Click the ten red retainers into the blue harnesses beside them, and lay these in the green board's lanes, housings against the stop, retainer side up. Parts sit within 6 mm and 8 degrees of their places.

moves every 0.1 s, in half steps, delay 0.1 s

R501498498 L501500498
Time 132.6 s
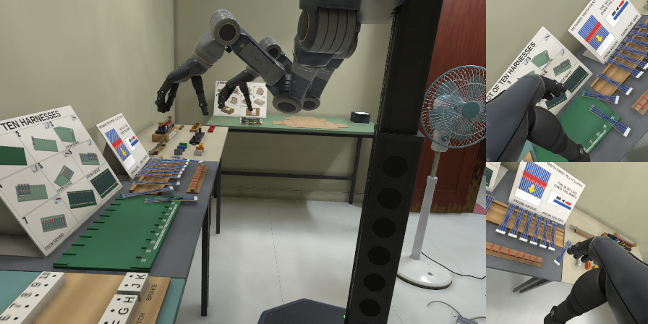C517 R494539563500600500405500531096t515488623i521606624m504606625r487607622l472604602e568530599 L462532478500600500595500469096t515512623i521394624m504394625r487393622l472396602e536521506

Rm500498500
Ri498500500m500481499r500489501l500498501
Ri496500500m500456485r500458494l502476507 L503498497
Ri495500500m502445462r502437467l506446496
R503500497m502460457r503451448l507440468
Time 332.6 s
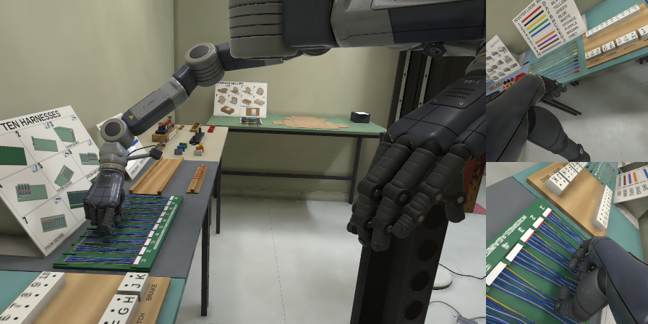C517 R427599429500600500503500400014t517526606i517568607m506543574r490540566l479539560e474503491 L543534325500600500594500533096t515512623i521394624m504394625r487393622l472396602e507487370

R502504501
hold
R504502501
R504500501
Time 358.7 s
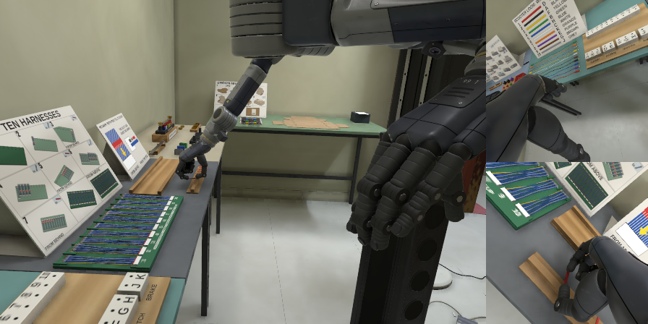C517 R459598516501600500406501466011t517527606i518564608m506543572r490541564l479539558e520486554 L542534325500600500594500533096t515512623i521394624m504394625r487393622l472396602e507487371

R486498420499464502500
R487498418500464500500
R484498419500464500500
R484498419500464500500
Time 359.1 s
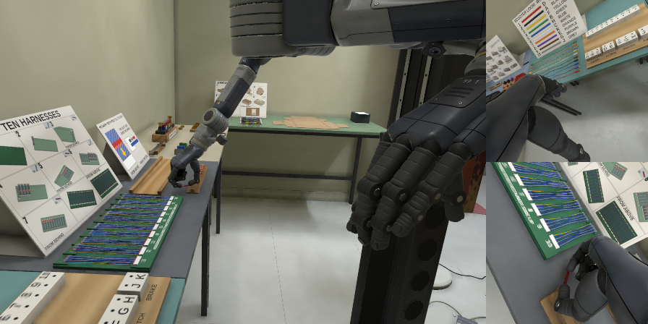C517 R456598498500600500419500442011t517527606i518564608m506543572r490541564l479539558e508487548 L543534326500600500594500533096t515512623i521394624m504394625r487393622l472396602e507487371

R486498420500464500500
R486496422499462502500
R486496420498464501500
R486498420500464500500e448512455
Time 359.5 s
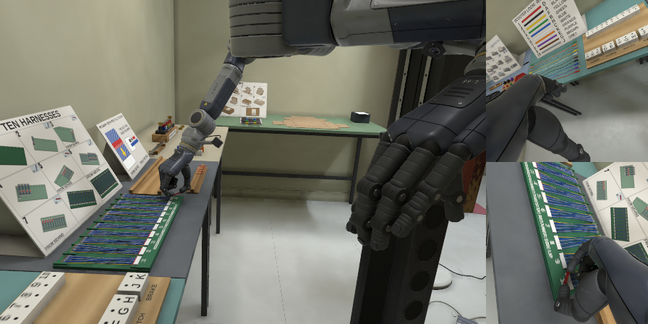C517 R453598480500600500438500421011t517527606i518564608m506543572r490541564l479539558e496487539 L542534325500600500594500533096t515512623i521394624m504394625r487393622l472396602e507487370

R486498420500464500500e449514451
R486498420500464500500
R486498420500464500500
R486500420500464500500
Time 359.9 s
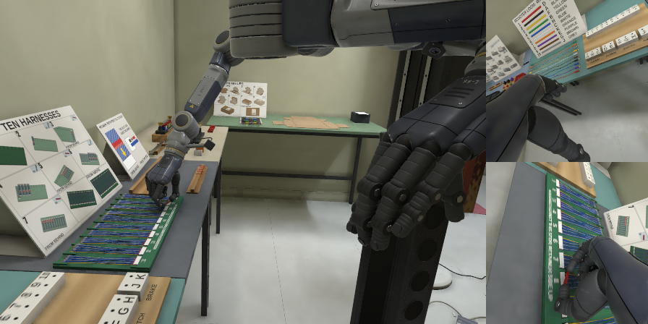C517 R449598463500600500463500407011t517527606i518564608m506543572r490541564l479539558e486489528 L542534325500600500594500533096t515512623i521394624m504394625r487393622l472396602e507487370

R486498420498464499500
R487498424499466502500
R487498432499468502500
R491504448500476500500
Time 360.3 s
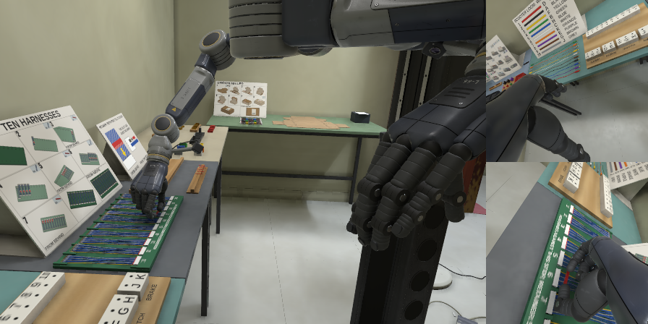C517 R447598445500600500489500401011t517527606i518564608m506543572r490541564l479539558e478493514 L542534325500600500594500533096t515512623i521394624m504394625r487393622l472396602e507487370

R496516468500486500500
R500518484
R499508496498498501500
hold
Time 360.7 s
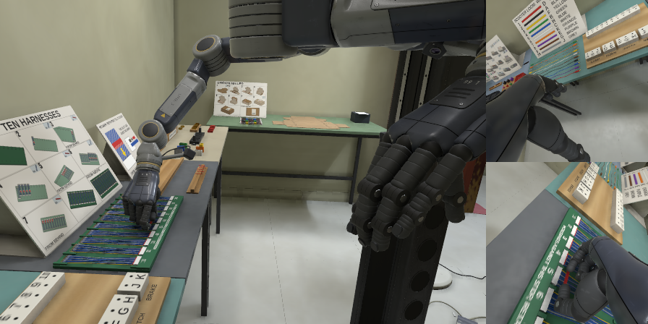C517 R445601439500600500498500400011t517527606i518564608m506543572r490541564l479539558e477497510 L542534325500600500594500533096t515512623i521394624m504394625r487393622l472396602e507487370

R502498501500500500500
hold
R502498501
hold
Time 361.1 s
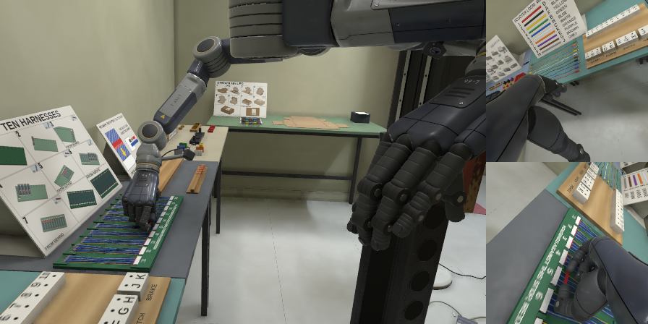C517 R445601439500600500499500400011t517527606i518564608m506543572r490541564l479539558e477497510 L543534325500600500594500534096t515512623i521394624m504394625r487393622l472396602e507487370

hold
R501498502
hold
R501498502
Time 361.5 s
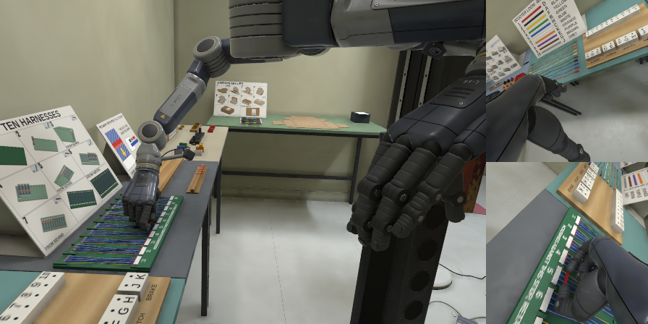C517 R445601439500600500498500400011t517527606i518564608m506543572r490541564l479539558e477497510 L543534325500600500594500533096t515512623i521394624m504394625r487393622l472396602e507487370

hold
hold
R502502499
R504504499500502500500
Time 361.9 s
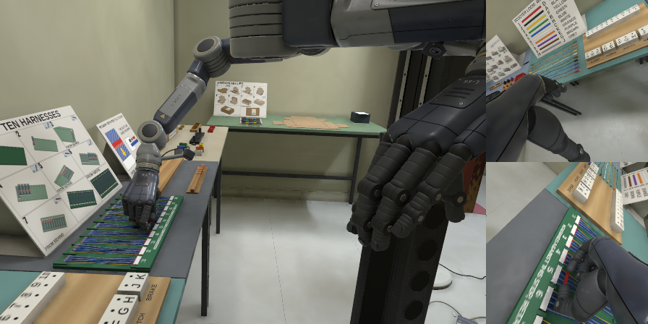C517 R445601439500600500498500400011t517527606i518564608m506543572r490541564l479539558e477497510 L543534325500600500594500533096t515512623i521394624m504394625r487393622l472396602e507487370

R504504499
R504504501500502500500
hold
hold
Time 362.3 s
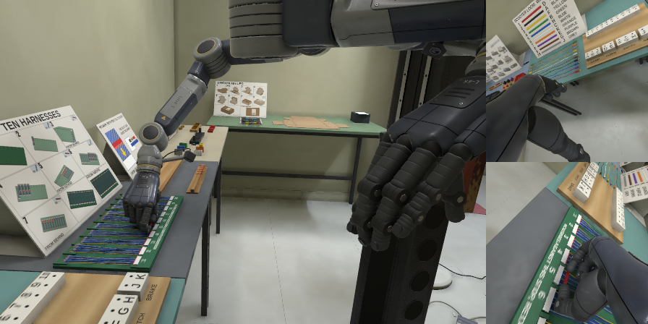C517 R446602439500600500497500400011t517527606i518564608m506543572r490541564l479539558e477498510 L543534325500600500594500533096t515512623i521394624m504394625r487393622l472396602e507487370

hold
R502498499
Ri500499500
Rt500498500i500502500
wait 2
Rt500501500i499503500m500500501r500500501l500500501
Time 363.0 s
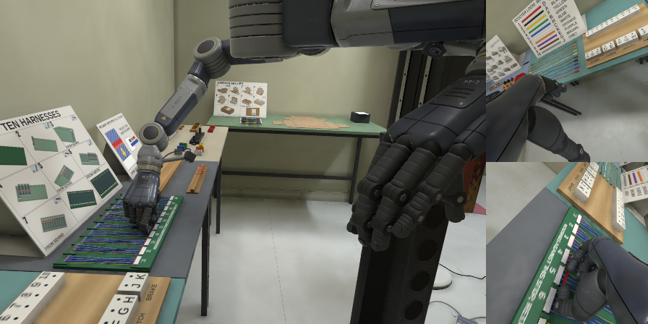C517 R446602439500600500497500400014t517525606i518565608m506543572r490541564l479539558e477498510 L543534325500600500594500533096t515512623i521394624m504394625r487393622l472396602e507487370

R502498501
Ri500501499m500500502r500500502
R496498501
R485496500
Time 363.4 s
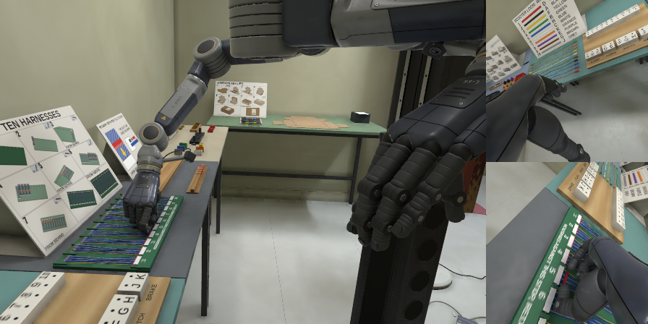C517 R445602439500600500497500400013t517527606i517567607m506543574r490541566l478539559e477498510 L543534325500600500594500533096t515512623i521394624m504394625r487393622l472396602e507487370

R485498500l501500501
R494498500
hold
R502498501
